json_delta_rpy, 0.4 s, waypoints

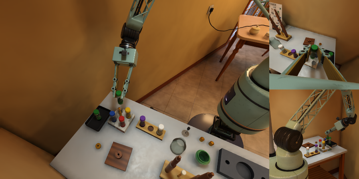R 705 413 218, -21 78 -60, 97 25 -2, 29. Camera 416 755 771, 32 -56 -76, -88 -47 -2

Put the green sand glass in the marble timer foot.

{"arm": {"position": {"x": 13.3, "y": 4.9, "z": -12.0}, "rotation": {"roll": 0.7, "pitch": -0.9, "yaw": -0.9}, "grip": 0.00}}
